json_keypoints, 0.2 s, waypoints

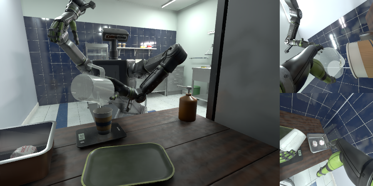R 454 10 1172, 0 0 -100, 100 0 0, 96, tips 15 -12 123, 21 106 124, 4 106 125, -13 107 122, -28 104 102. L 463 184 948, 99 -6 11, 10 89 -45, 96, tips 15 9 122, 21 -118 116, 4 -115 120, -12 -112 119, -28 -109 99. Camera 1011 562 1087, -92 -33 -22, -34 94 0
{"right": {"points": [454.0, 9.9, 1292.3, 395.7, 9.8, 1172.4, 511.7, 9.8, 1172.2], "thumb": [14.9, -12.0, 123.1], "index": [21.1, 105.6, 124.2], "middle": [3.9, 106.3, 125.3], "ring": [-12.6, 106.7, 121.6], "little": [-28.2, 104.3, 102.2]}, "left": {"points": [343.8, 192.0, 935.5, 468.9, 235.8, 922.0, 456.8, 133.0, 974.4], "thumb": [15.4, 9.3, 122.3], "index": [21.3, -117.9, 115.7], "middle": [4.3, -115.4, 120.2], "ring": [-12.3, -111.8, 118.8], "little": [-28.2, -109.2, 99.0]}}

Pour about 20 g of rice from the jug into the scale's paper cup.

{"right": {"points": [454.1, 9.8, 1291.9, 396.0, 9.7, 1172.0, 512.0, 9.7, 1171.9]}, "left": {"points": [350.4, 191.6, 936.0, 475.6, 235.3, 922.8, 463.3, 132.5, 975.1], "thumb": [12.1, -25.7, 123.4], "index": [20.4, -96.6, 122.6], "middle": [3.4, -96.3, 123.2], "ring": [-11.5, -108.5, 119.9], "little": [-28.4, -110.2, 98.3]}}
